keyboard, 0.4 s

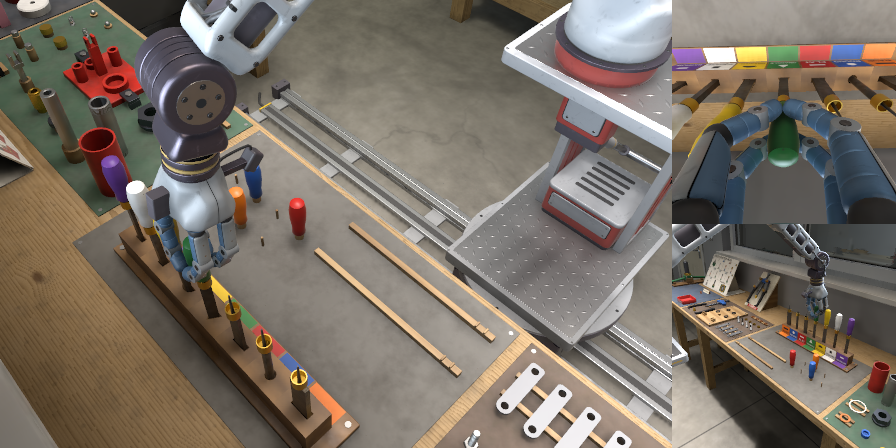R -167 597 424, -11 99 -11, 69 0 -72, 0, tips 19 -9 146, 18 7 147, -18 8 146, -18 -8 146. Camera 786, 0 78 63, 100 0 0

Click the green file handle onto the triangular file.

> r13 k1 j1 thumb 0 7 -3 index 0 -11 -5 middle 0 -10 -5 ring 0 10 -5
